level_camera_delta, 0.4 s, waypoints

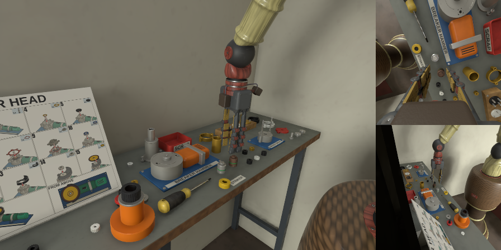R 145 318 676, 0 100 0, -45 0 89, 46. Camera 411, 1 36 93, 100 -3 0

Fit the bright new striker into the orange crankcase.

R477514477500470500503
